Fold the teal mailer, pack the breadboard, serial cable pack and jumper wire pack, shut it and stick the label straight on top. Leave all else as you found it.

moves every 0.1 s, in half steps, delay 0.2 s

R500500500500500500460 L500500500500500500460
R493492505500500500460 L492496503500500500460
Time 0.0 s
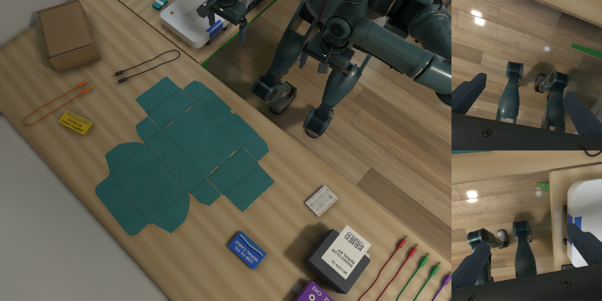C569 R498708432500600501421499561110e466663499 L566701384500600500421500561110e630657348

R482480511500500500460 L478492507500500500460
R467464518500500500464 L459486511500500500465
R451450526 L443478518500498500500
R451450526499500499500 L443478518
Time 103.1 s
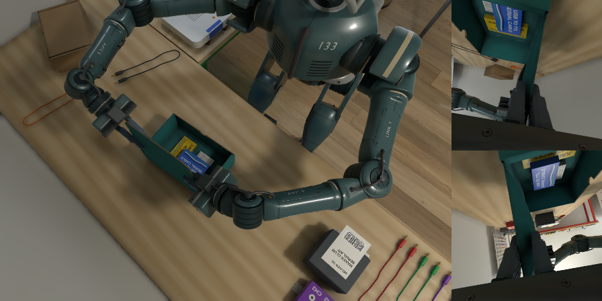C569 R445698330568553449560500580009e434677428 L473697308433553552438499421007e580683301

hold
R500500503501504501506
R501500507501504501519
R497500517
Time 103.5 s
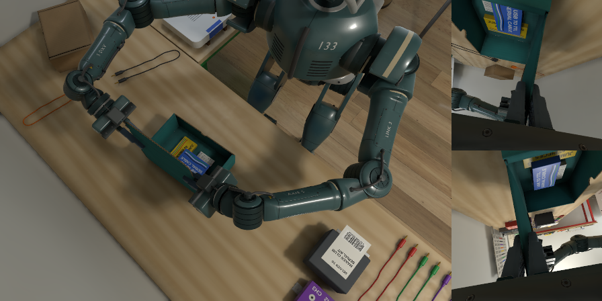C569 R445698330568553450559500580009e434677428 L473697307433553552438499421007e580683301

R491500522500502503526
R478500526501502504500
R468500524504500504530
R460498524504500504500
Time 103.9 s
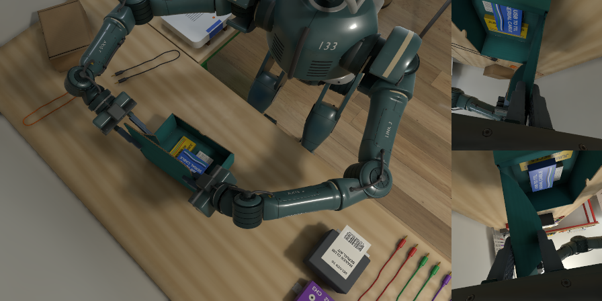C569 R444698333567554449561500580036e433677431 L473697308433553551439500421007e580683301

R455492525503500506500
R457472524500500511500
R463448519497500517493
R470424515495502524500
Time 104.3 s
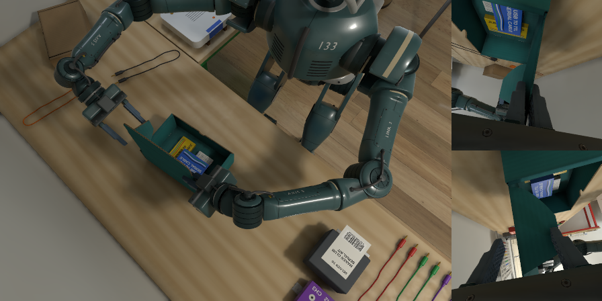C569 R436698339565557450561501579066e433676433 L473697308433553551439500420007e580683301

R476410509493504528488e504452507
R486412494493504531500
R495424472492504532500
R510440441492504532500
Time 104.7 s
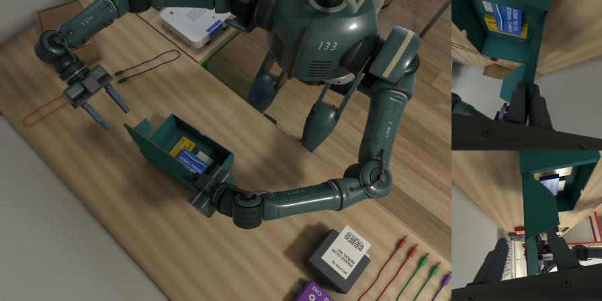C569 R428680342551567446561516578052e434665433 L473697308433553551439500420007e580684300

R524454420490506531500
R538472415493506528500
R548484420496506523500
R559500426501506516500
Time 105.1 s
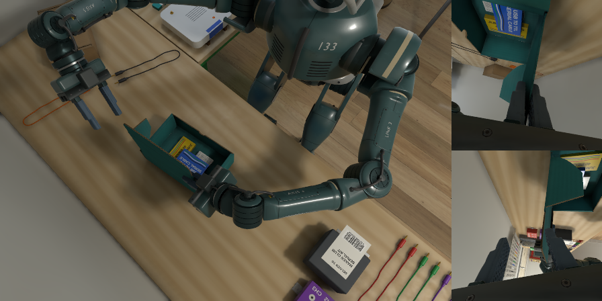C569 R430669330535573441557533575052e436659427 L473697308432553551439500420007e580684301

R582522423505504511500e520478454
R596540427507502507500e519486453
R593546435506504503500e516496458
R559508478501506499500
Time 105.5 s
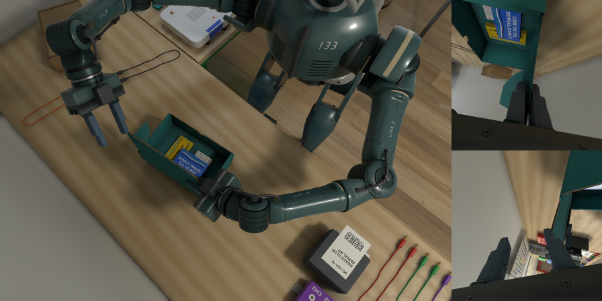C569 R440664317521577440555542572052e440653417 L475696305432553550440499420007e582683300

R553500495503502497500
R544500506509500492500
R539506515516500488500
R533516521520500484500
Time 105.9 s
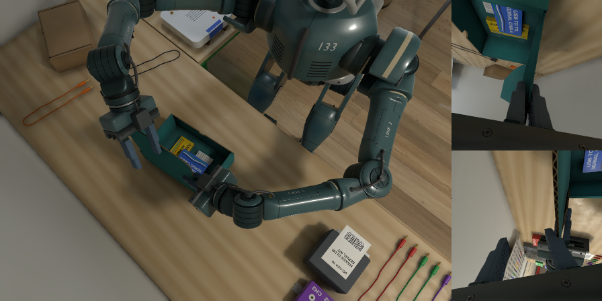C569 R457669309519580443556538574051e443651410 L473697308433553551439499421007e580684300

R529526525525500480505
R523540522528500477500
R519548518526498478505
R517552512522498482500
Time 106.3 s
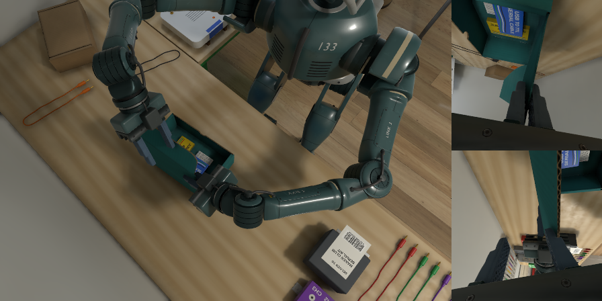C569 R462672313527585454559522577055e443651408 L473697308433553552438499422007e580684300

R512550507516500488500
R507542504509500492500
R504530502
R506520503 L500500500499496501500
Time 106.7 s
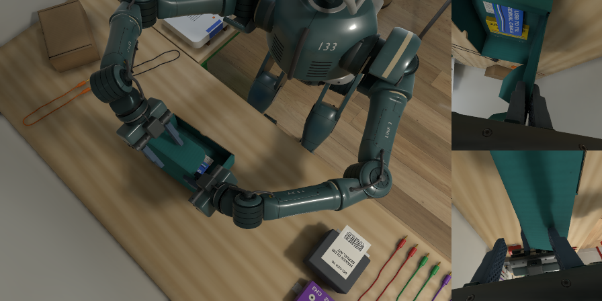C569 R465682316539587469560501580059e443656405 L473697308433553552438499421007e580684301

R507516507 L503500503496498504500
R512516513 L507500507491498508500
R515520519 L508502512485498514500
R518524525 L512504516480498519500e544506489
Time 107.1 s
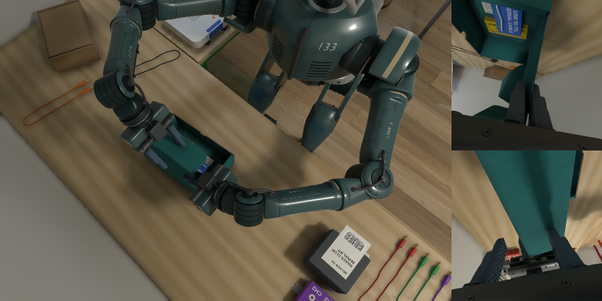C569 R466685317540586469560500580059e442657407 L473697309432554549439495421007e583684300

R520530528 L515506519475500520500
R520534528 L516508520474500522500
R519536526 L516510520472500523500
R518538525 L516510520474502522500
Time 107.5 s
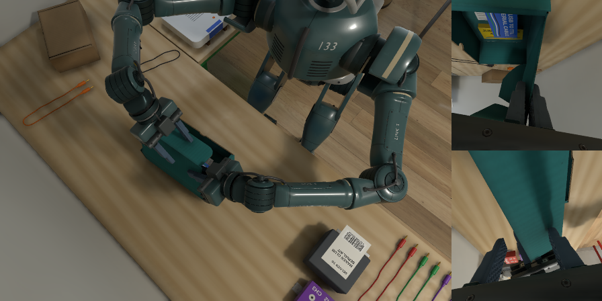C569 R470688322540586469560500580060e440658411 L476698312425552541441475423007e590685298

R516540523 L516512520474502522500
R513540520e494506520 L515514522474502522500
R511542517500502503500e494508520 L515516522474502522500
R509540513496502504500e492512524 L513518520474502522500
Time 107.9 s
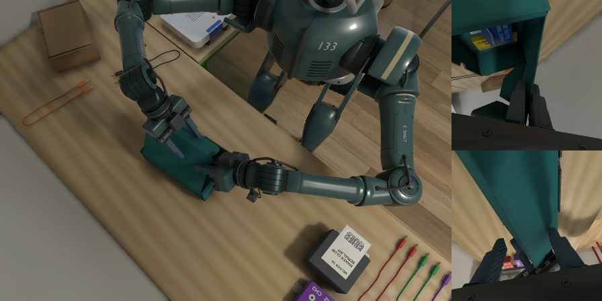C569 R475695328540586470560500580060e437661417 L479700316416546529448449432007e599687297

R508538512490500507500 L513518520474502522500
R504536510481500515500 L513520520474502522500
R503532509474502522500 L512522522474504522500
R504530510470502523500 L511522520472504523500
